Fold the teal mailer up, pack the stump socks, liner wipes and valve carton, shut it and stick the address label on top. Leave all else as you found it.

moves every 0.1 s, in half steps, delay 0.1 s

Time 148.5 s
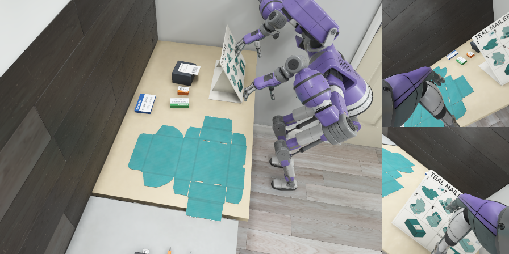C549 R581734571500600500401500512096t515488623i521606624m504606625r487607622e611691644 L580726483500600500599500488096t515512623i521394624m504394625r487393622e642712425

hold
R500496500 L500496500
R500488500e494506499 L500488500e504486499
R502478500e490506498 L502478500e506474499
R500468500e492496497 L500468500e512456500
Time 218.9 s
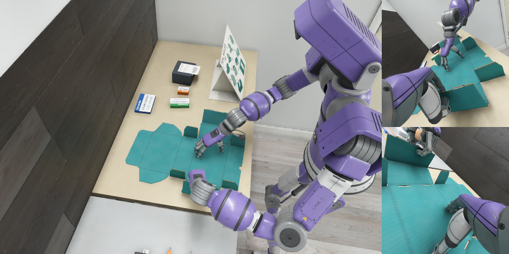C549 R529784450496600499404496473096t515489623i521606624m504603626r488607622e613729502 L514765399496600507509507401000t517465606i519449608m506457564r490459558e577722334

Rm500501501 L514464571485498505500
Rm500502501 L515478577484500503500
Rm500502501 L516492580482500503500
Rm500502501 L516506580485498505500
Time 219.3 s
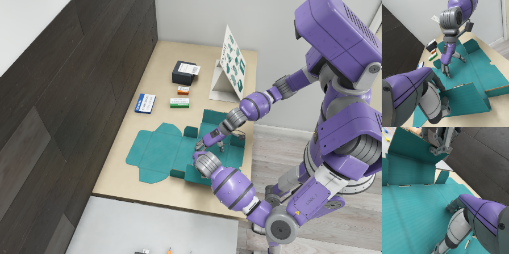C549 R529784450497600499404497473096t515490623i521606624m504604625r488607622e613729502 L518759411493600495509496401000t517465606i519448609m506456563r490458556e573722340

Rm500503501 L515518577487498504500
R506524501 L512528567489500504500t503494497i502512491m500499500r500499499
Rt503504501m500504501 L510532557490500504500t503496499i502509494
L504522532t501499500i500504498m500501500r500500501
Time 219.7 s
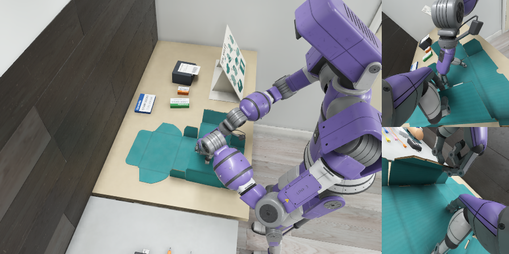C549 R529784450497600499404497473096t515490623i521606624m504604625r488607622e613729502 L522763428489598482509483402000t516464604i520445610m506455563r490457556e569724356

Rm500504501 L498508511t499501501i498501499m500501500r500501501
Rt502502500m499505501 L496502501500500500500t499502501i498500499
Lt500503501i500500498
Rt503502500 Lt500504501i500499498
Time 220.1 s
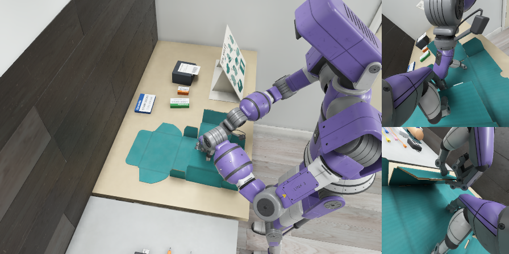C549 R529784450497600499404497473096t515490623i521606624m504605626r488607622e613729502 L523765431489597480510481402001t516465604i519444611m506456563r490458557e568724357

Rm500506501 Lt500507502i499494498m500500502r500501502
Rm500506500 Lt501507503i499493498m500500506r500501505
Lt501506501i499494497r500501505
Rt503502500 Lt502503501i500498499m500500506r500501506
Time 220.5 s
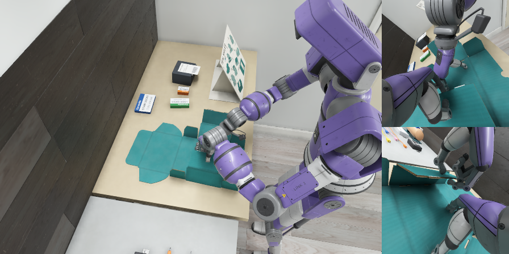C549 R529784450497600499404497473096t515490623i521606624m504605626r488607622e613729503 L522765431489597481510482402011t516473607i518437609m506456567r490459560e568724357

Rm499507500 Li500501500m500500505
Lm500500504r500500503
Lt501499500i500502500
Rm499507500 Lm500500502r500500501
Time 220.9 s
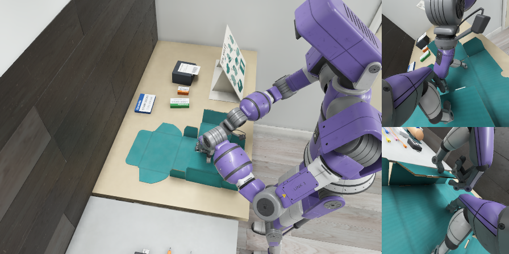C549 R529784450497600499404497473096t515490622i521606624m504605626r488607622e613729502 L522765431489597481510482402013t518475607i518437608m506456573r490460565e568724357

Rm499508500 Lt500498500
hold
Rm499508499 Lt500499499
Lt500499499
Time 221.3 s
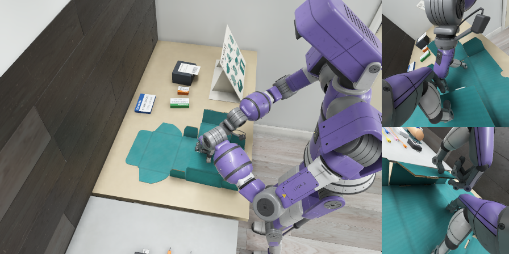C549 R529784450497600499404497473096t515490622i521606624m504606626r488607622e613729502 L522765431489597481510482402011t518473607i518438608m507456574r490460566e569724357

hold
hold
Rm500501501
Rm500500501
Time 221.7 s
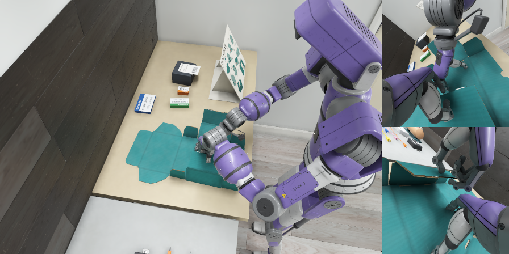C549 R529784450498600500404498473096t516489622i521606624m504611625r488607622e613729502 L522765431489598481510482402009t517472606i518438608m507456574r490460566e569724357

Rm500499501
Rm500498502 Lt499499500
Rm500497502
Rm501496502
Rm501495502
hold
Rm500494502 L502496498t500501500
Rt502503501m500493502 L518472489499502496500
Rm500492502 L541452477499506494500
Rm500492502 L559462463498510490500t500500501
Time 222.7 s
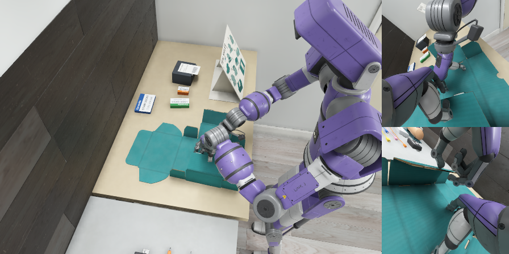C549 R529784450498600499404497473096t516488622i521606624m504610625r488607622e613729502 L527759428490598481507482402010t517472606i518438608m507456574r490460566e569724354

R508518501m500491502 L573486453496514487500
R508502501 L578496448495516485500t501498500
R508486499501498496500m501490502 L571496453495516485500t501497500
R503486495501488496500t500500501m501491502 L542498472t500496500
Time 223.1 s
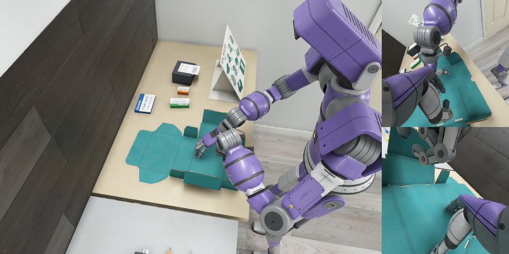C549 R529783450499600500404499472096t517491623i521606624m504603626r488607622e613729503 L543756418497598479495479402009t518471607i518438608m507456574r490460566e574724343

R498492490500476498500t498497500m500501500 Lt500497500
R498498488500470498500t498497500m500505499
R500500488500470498500
R500500488500472500500t499499500m500503499
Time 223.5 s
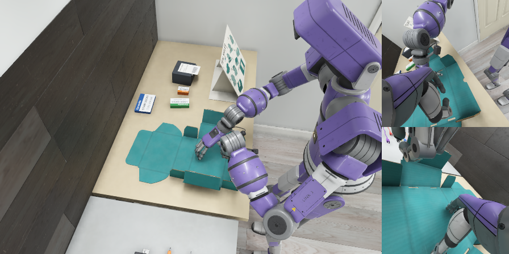C549 R529781448500600500412500453096t516488623i521606624m504605626r488607622e608725506 L545756417498598478493478403006t518468607i518438608m507456574r490460566e574724342

R500500486500470500500
R499500484500472498500
R497504484498476500500
R498526490500486500500
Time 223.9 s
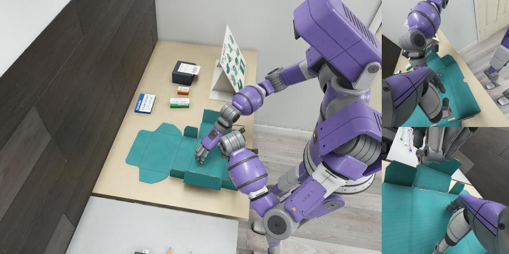C549 R529781444500600500423500436096t515488623i521606624m504606625r488607622e604722507 L545756417498598478493478403006t518468607i518438608m507456574r490460566e574724342

R501540496
R502526500
Rm499503501 L500502500
R504522501
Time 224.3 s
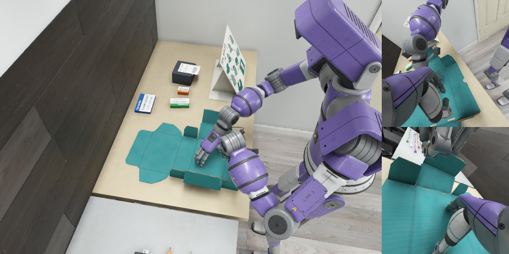C549 R528784444497600499425497434096t515487623i521606624m504604624r488607622e604723506 L545756417498598478493478403006t518468607i518438608m507456574r490460566e575724342

Rm500503501
hold
Rm500505502 Lt501504505i499495507
Lt500516515i497481516
Rt501502501m500506502 Lt500530517i497466515
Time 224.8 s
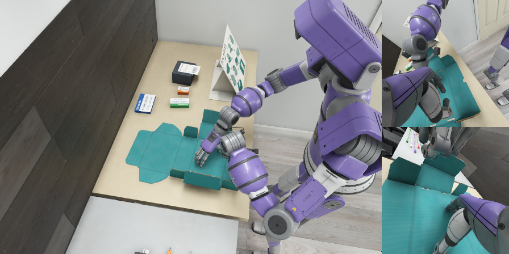C549 R528784444497600499425497434096t515487623i521606624m504604625r488607622e604723506 L545756417498598478493478403015t518474614i516430617m506456574r490460566e575724342

Lt498534511i499465507
Rm499507501 Lt499526502i501480500
Rm499508500 Lt498514498i501491498
Lt498507498
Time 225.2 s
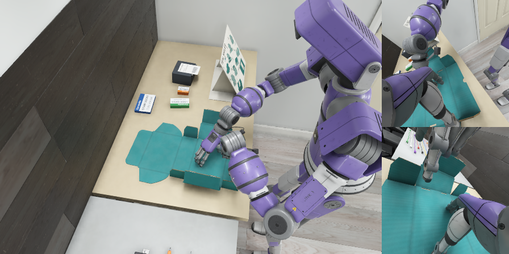C549 R528784444496600498425496434096t515487623i521606624m504604626r488607622e604723507 L545756417498598478493478403067t516509624i515396624m506456574r490460566e574724342

Rm499509500
Rm499509499
Rm499510499 L498502498t500491501i500511502
Rt502501501 L500506490t500485501i500516502
L503508483t500485501i500517501
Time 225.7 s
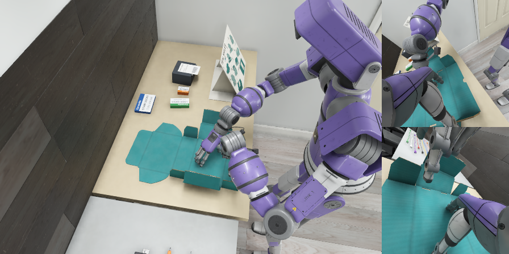C549 R528784444497600499425497434096t515487623i521606624m504607625r488607622e604723506 L545756416498598478493478403063t515507624i515401625m506456574r490460566e575724341

L503508483t500487500i500513500
L505510483t500487500i500513500
Rt502502501m500501501 L505510483t500487500i500513500
Rm500499501 L503508483t500488500i500512500
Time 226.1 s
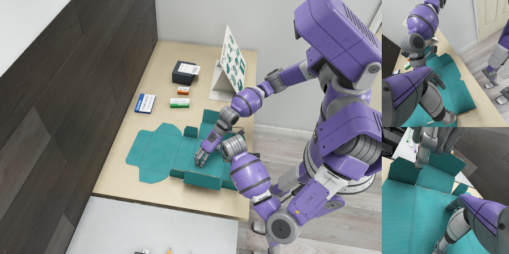C549 R528784444497600499425497434096t515487623i521606624m504613624r488607622e603723506 L547758412498598478493478403035t515489624i515421625m506456574r490460566e578724337

Rm500497501 L503508483t500490500i500512500
Rm500496502 L503510481t500491500i500504500
Rt502503501m500494502 L505510481t500491500i500505500
Rm500493502 L505510483t500499499i500504499
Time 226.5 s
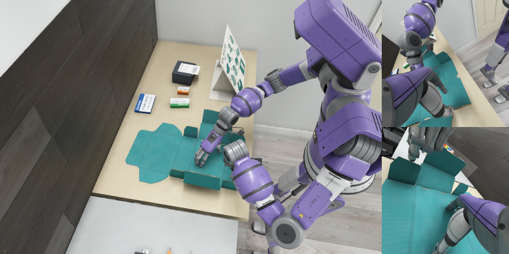C549 R528784444498600499425498434096t515487623i521606624m504613624r488607622e603723506 L548760408498598478493478403017t515476624i515432625m507456574r490460566e580723333

Rt502504501m500492502 L505510483t500501500i499500500
Rm501491502 L503510483t500501500i500499500
Rt502505502m501489503 L505510483t501493499i501505499m500500499r500500499
Rt502506502m501488503 L504508485t501486497i502513497m500500497r500500497
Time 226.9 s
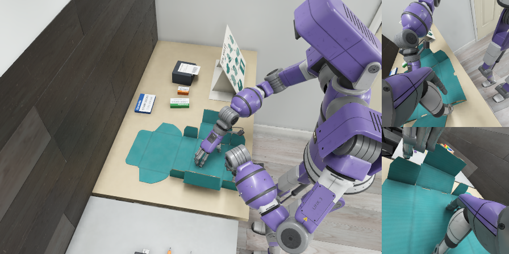C549 R528784443497600499425497434096t515486622i521606624m504613624r488607622e603723506 L549762405498598478493478403015t515475624i515433625m507456574r490460566e583722330

Rm501487503 L501510492t500499500i500501500m499500500r500500501
Rm501486503 L500514498t499500500i500499500m500500501r500500501
Rt501507502m500485503 L500516500t499505502i498494502r500500502
Rm500484503 L498514500
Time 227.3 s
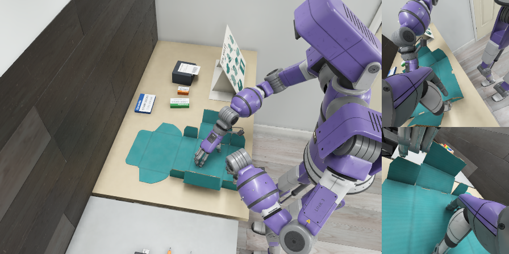C549 R528784443497600499425497434096t515486622i521606624m504612624r488607622e603723506 L550764403499598478493478403006t515469623i516439624m506456574r490460566e584722329

Rm500483503 L498514500
Rt501508503m501482503 L498514500i500499500
Rm501481503 L498514500
Rt502509503m501480503 L500514500
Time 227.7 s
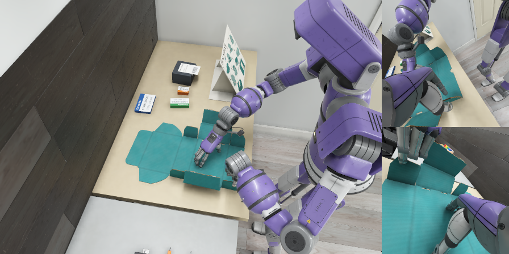C549 R528784443497600499425497434096t515486622i521606624m504611624r488607622e603723506 L549767403498598478493478403010t515471625i515436625m507456574r490460566e585723329

Rt502510503m501480503 L500514500
L500514500
Rm501482503 L498514502
Rt501509502 L498512502
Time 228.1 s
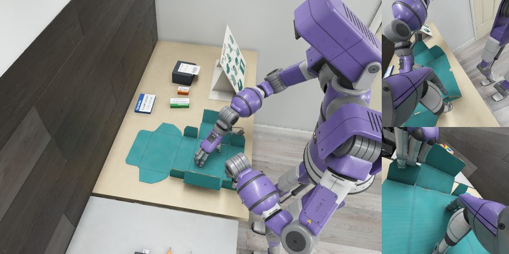C549 R528784443497600499425497434096t515487623i521606624m504606625r488607622e603723506 L550770403499598478493478403010t515471625i515436625m507456574r490460566e586723329

Rt501509502 L498506500
Rm500484502
Lt500498500i500501500
Rt501509503 Lt500494500i500505500
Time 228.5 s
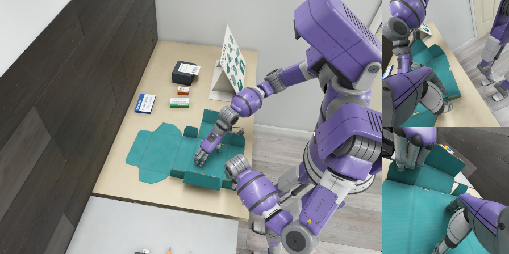C549 R527784443497600499425497434096t515488623i521606624m504606625r488607622e603723506 L550772403499598478493478403010t515471625i515436625m507456574r490460566e586724329

Rt501510503
Lt500495500i500505500
Lt500495500i500505500
Rt501509502 Lt500495500i500505500
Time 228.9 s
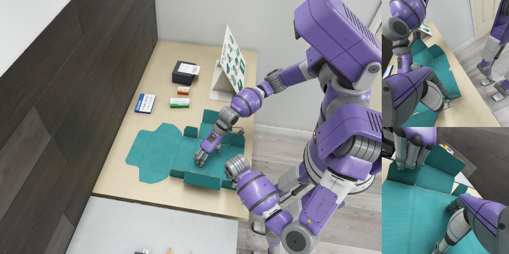C549 R527784443497600499425497434096t515489623i521606624m504606625r488607622e603723506 L550772403499598478493478403000t515464625i516442626m507456574r490460566e586724329

Rm500485503 Lt500495500i501505500
Rt501508502 Lt500495500i501506500
Lt501495498i501505498
Lt502489495i502511495m500500497r500500498
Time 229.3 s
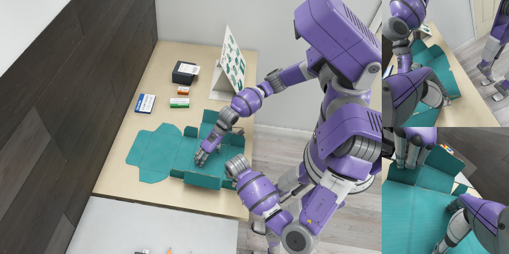C549 R528784443497600499425497434096t515489623i521606624m504606626r488607622e603723506 L550771403498598478493478403000t515461625i516445626m507456574r490460566e586723329

Lt502483493i503516493r500500497
Rm501486502 L495496509500502500500i503516493m500500497r500500497
L491488520500506500500i502516493m500500497r500500497
L485486529498510500500m500500497r500500497
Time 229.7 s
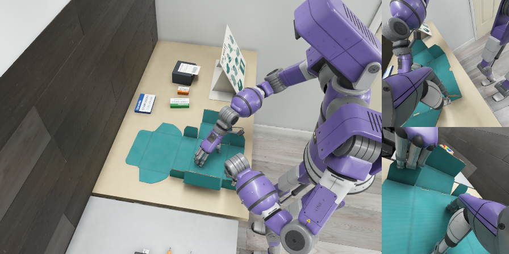C549 R527784443497600499425497434096t515489623i521606624m504606626r488607622e603723506 L549771405498598478491478403000t515459624i517446625m507456570r490460563e584724331

L478486536500510500500m500500497r500500497
Rm500487502 L469488534500510500500m500500497r500500497
L460488527500512500500
L451494521500514500500m500500497r500499497
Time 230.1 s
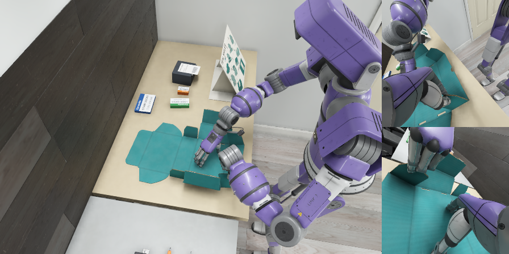C549 R528784443497600499425497434096t515489623i521606624m504606626r488607622e603723506 L543768411497597478483478404000t515459624i516447625m507456567r490460559e577724339

L444500518502514500500
L446508515500510502500m500500497
Rt501507501m501487501 L449516513500506502500m500499498r500499499
Rt501506501 L453522512500504500500
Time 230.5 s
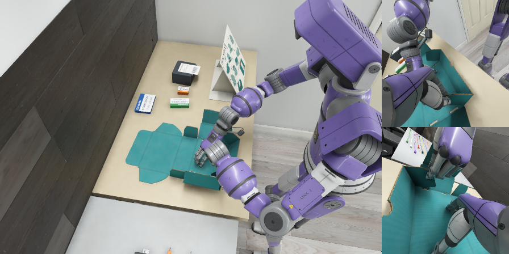C549 R528784443497600499425497434096t515489623i521606624m504606626r488607622e603723506 L533769414495598478475478406000t515460624i517448625m507456563r490458556e570722345

Rt501505501 L459526511
Rt501504501m501488502 L467526510
Rt501503500 L477524506t503485494i502511495r500499500
L484516503t502493498i501505499
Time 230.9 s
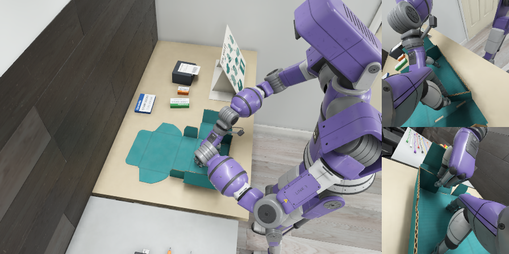C549 R527784443497600499425497434096t515489623i521606624m504606625r488607622e603723506 L526774416495598478474478406000t514461624i517449624m507455563r490458556e567722350

Rt501504501 L492510501t500499500i500499500r500501500
Lt500500499i499498500r500501500
Lt500500499i499497500
Lt500501499i499497500
